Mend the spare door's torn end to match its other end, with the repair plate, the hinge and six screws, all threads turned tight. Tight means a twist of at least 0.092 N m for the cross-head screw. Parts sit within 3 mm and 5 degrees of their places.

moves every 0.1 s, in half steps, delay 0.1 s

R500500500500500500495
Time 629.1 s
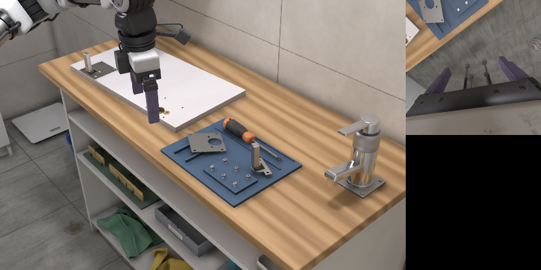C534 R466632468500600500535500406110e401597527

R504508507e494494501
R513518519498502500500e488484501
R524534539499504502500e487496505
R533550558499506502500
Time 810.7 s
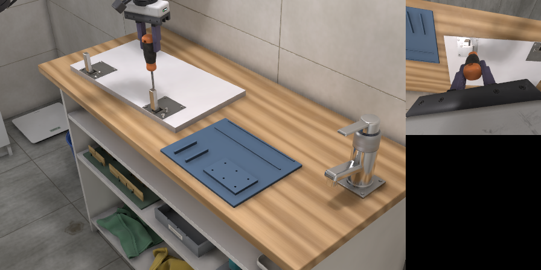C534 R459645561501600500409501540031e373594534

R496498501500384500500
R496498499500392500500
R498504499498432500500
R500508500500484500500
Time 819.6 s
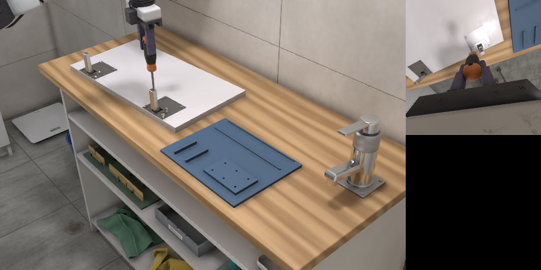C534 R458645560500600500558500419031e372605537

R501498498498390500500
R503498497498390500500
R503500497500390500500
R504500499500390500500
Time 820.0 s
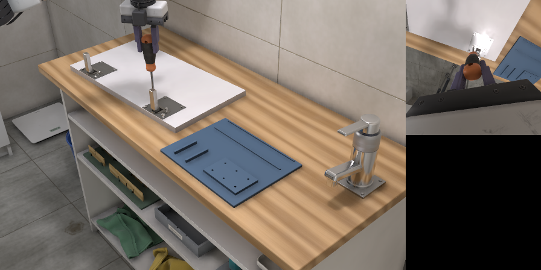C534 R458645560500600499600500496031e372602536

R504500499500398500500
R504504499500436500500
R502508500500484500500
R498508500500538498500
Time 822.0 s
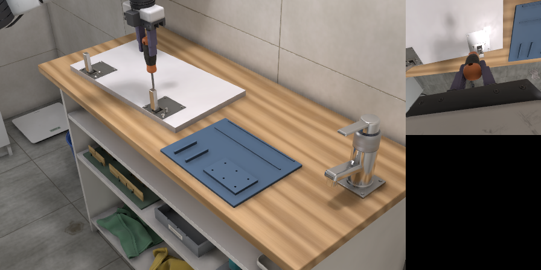C534 R458646560501600500570499428031e372605537

R500500500500496500500
R502496500500490500500
R502492501
R502488500500490500500
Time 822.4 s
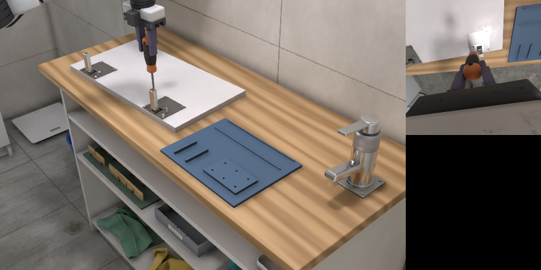C534 R458646560500600499573499431031e372605537

R501490498500454500500
R503492497500414500500
R505492497500394500500
R507490494500392500500
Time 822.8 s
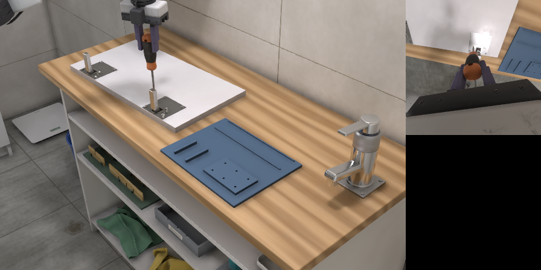C534 R458644560500600500595500468031e372603537

R508490492500392500500
R510492491500392500500
R512492491500390500500
R514490490500390500500
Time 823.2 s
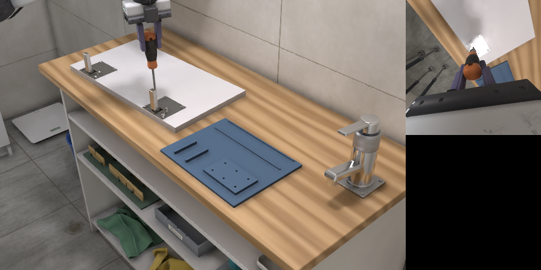C534 R461642558500600500583500556031e374599535

R516492490500392498500
R516492490500392498500
R516492488500392500500
R514494488500390500500
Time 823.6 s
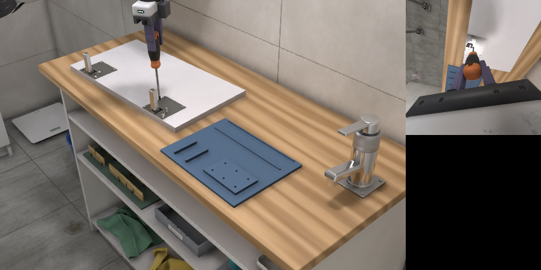C534 R464640555500600500517500599031e377595534

R512496491500390500500
R513494493500392500500
R510496491498392500500
R508498492500392500500e507490496
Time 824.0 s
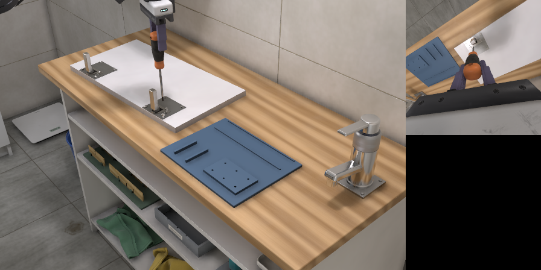C534 R467640553500600500440500580031e379591532

R506500492500390500500
R506502492500390500500
R505504495500392500500
R503504495500392500500e501496498
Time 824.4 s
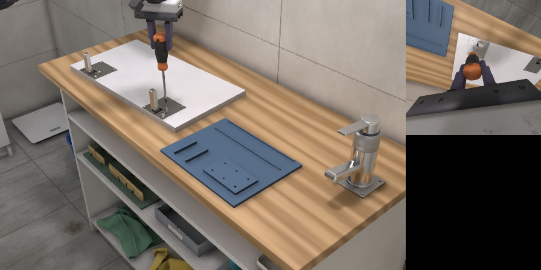C534 R468640552500600500401500511031e380589531

R501506496500392500500e499506502
R499508496500394500500
R497508497500406500500
R496508499500424500500e496500501
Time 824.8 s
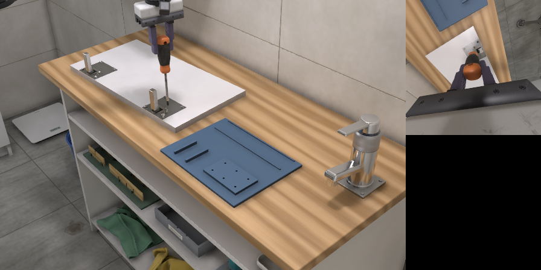C534 R468642551500600500417500445031e380589531

R498506499498456500500e501510504
R500502500498484500500
hold
hold
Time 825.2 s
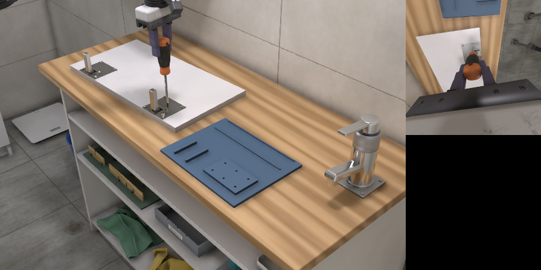C534 R468643551500600499435499424031e380589531

R496502501500466500500
R493504504500430500500
R493502504500418500500
R493502504500422500500
